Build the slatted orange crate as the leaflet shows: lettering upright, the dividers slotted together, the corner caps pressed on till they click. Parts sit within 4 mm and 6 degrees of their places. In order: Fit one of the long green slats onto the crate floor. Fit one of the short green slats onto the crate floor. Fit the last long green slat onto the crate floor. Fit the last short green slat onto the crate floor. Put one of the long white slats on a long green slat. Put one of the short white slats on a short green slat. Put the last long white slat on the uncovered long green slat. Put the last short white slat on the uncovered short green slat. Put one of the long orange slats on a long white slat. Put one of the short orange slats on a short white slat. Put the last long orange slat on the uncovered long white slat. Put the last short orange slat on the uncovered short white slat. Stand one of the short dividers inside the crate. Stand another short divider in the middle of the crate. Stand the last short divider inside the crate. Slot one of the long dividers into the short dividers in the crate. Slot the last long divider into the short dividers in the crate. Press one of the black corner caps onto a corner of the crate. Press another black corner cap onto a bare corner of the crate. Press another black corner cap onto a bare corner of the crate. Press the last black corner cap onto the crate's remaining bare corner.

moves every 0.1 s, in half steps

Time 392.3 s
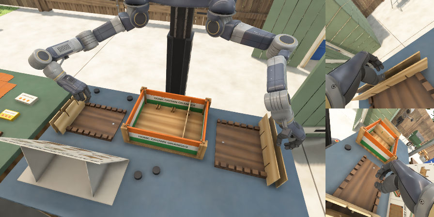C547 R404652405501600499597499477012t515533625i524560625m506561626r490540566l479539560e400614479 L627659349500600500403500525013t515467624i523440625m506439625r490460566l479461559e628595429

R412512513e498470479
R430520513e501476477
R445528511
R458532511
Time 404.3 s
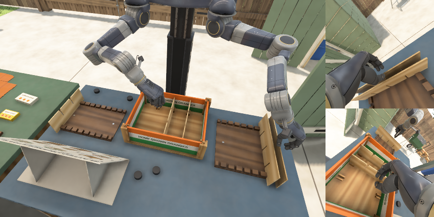C547 R493648396500600499597500475011t515534624i524561625m506560625r490540566l479539559e415618456 L627659349500600500403500525013t515467624i523440625m506439625r490460566l479461559e628595429

R394502518e462508556
R394502518e466506555
R393504516e470504550
R393504516e473500548
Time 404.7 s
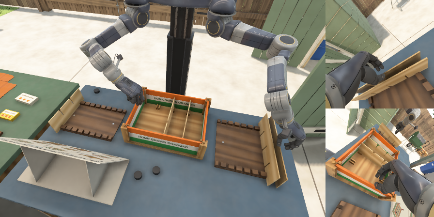C547 R467649400500600499597499475013t515533624i524560625m506561625r490540566l479539559e407620469 L627659349500600500403500525013t515467624i523440625m506439625r490460566l479461559e628595429

R393502516e478496544
R394502518e480494540
R394504518e482494534
R393502516e486492528
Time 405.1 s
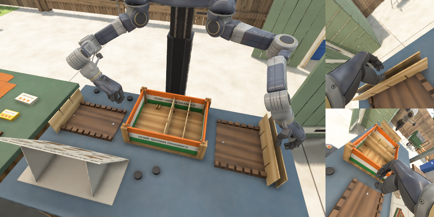C547 R444650404501600499597499475013t515533624i524560625m506561625r490540566l479539559e403620479 L627659349500600500403500525013t515467624i523440625m506439625r490460566l479461559e628595429

R393502516e487486523
R394502518e487482518
R394502518e488480511
R394502518e488478504
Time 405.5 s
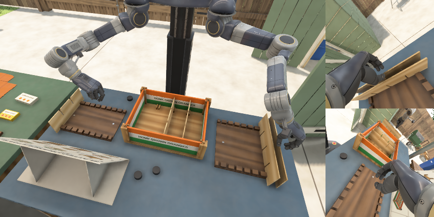C547 R420651407501600499597499475013t515533624i524560625m506561625r490540566l479539559e400617484 L627659349500600500403500525013t515467624i523440625m506439625r490460566l479461559e628595429

R395502515e492476498
R395504515e493472490
R396504517e493468479
R398506518e496464475
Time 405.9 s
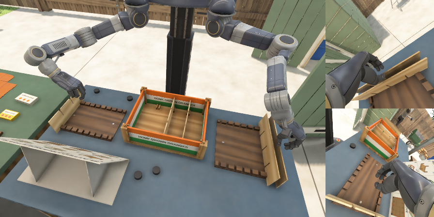C547 R396651411501600500597499475013t515533624i524560625m506561625r490540566l479539559e398611483 L627659349500600500403500525013t515467624i523440625m506439625r490460566l479461559e628595429

R415514516
R432526513
R447534510
R460532510501498502500
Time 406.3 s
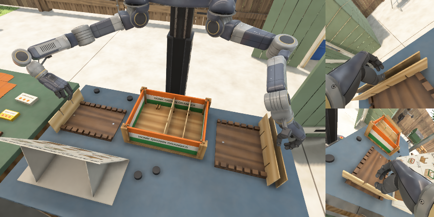C547 R381656414501600499597499475013t515533624i524560625m506561625r490540566l479539559e399606476 L626659349500600500403500525013t515467624i523440625m506439625r490460566l479461559e628595429

R479520507
hold
hold
R502498504
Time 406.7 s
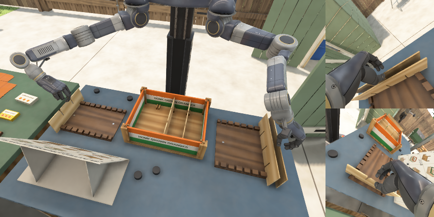C547 R377659414500600500597500476013t515533624i524560625m506561625r490540566l479539559e400605474 L626659349500600500403500525013t515467624i523440625m506439625r490460566l479461559e628595429

hold
hold
R504510503
R505518502
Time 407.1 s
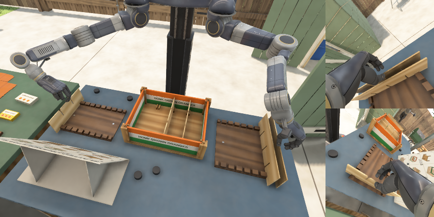C547 R377659414500600500597500476013t515533624i524560625m506561625r490540566l479539559e400606474 L627659349500600500403500525013t515467624i523440625m506439625r490460566l479461559e628595429

R504520503
R501518502
R501520502
R502518504
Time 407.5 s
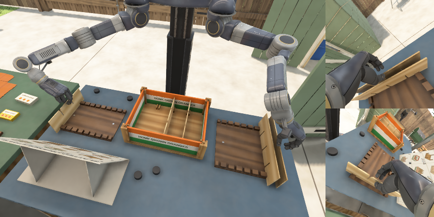C547 R378665414500600500597500476013t515533624i524560625m506561625r490540566l479539559e401608473 L627659349500600500403500525013t515467624i523440625m506439625r490460566l479461559e628595429

R502518504
R501516502
R501508502
hold
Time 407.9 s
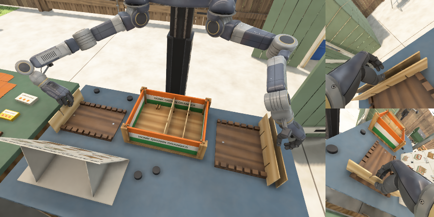C547 R378668414500600500597500476013t515533624i524560625m506561625r490540566l479539559e402609472 L626659349500600500403500525013t515467624i523440625m506439625r490460566l479461559e628595429

hold
R502500504t500504500i500495500m500495500
hold
Ri500495500m500495500
Rt500503500i500495500m500495500
